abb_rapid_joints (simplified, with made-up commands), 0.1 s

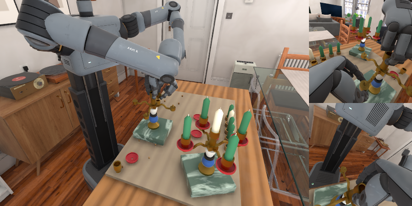R joints 102 41 -108 81 -29 79 65, 447 11 229, -2 -1 -100, -90 43 1, 22, tips 18 27 124, 25 65 124, 6 66 125, -13 42 60. L joints 83 94 -108 129 -109 9 -104, 418 103 167, -11 -67 -73, -99 5 10, 9, tips 16 -26 123, 25 -60 125, 6 -45 64, -14 -43 56. Torso joints 741. Base. Camera 869 -441 567, -57 63 -53, 75 67 -1
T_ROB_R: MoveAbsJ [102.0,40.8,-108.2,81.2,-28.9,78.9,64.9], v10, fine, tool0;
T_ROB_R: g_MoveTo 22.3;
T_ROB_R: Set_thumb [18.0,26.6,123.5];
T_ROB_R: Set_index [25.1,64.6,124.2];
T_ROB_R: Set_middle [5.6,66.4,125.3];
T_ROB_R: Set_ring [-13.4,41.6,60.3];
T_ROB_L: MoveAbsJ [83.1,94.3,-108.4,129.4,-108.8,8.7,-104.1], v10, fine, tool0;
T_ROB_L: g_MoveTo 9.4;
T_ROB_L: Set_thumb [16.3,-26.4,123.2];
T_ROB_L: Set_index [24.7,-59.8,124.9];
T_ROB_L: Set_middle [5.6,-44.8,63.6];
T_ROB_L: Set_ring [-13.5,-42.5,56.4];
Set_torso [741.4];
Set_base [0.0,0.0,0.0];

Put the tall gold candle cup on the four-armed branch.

T_ROB_R: MoveAbsJ [102.0,50.2,-109.3,92.1,-27.0,60.5,84.3], v500, fine, tool0;
T_ROB_R: g_MoveTo 7.0;
T_ROB_R: Set_thumb [17.0,31.6,122.5];
T_ROB_R: Set_index [25.1,61.5,124.2];
T_ROB_R: Set_middle [5.6,58.4,122.3];
T_ROB_R: Set_ring [-13.4,41.7,60.7];
T_ROB_L: MoveAbsJ [83.3,94.2,-108.9,129.2,-108.2,8.4,-104.8], v20, fine, tool0;
T_ROB_L: g_MoveTo 0.0;
T_ROB_L: Set_thumb [20.2,-45.0,118.1];
T_ROB_L: Set_index [23.7,-41.0,117.0];
T_ROB_L: Set_middle [5.6,-44.9,63.7];
T_ROB_L: Set_ring [-13.4,-42.4,56.5];
Set_base [-0.1,0.0,0.0];
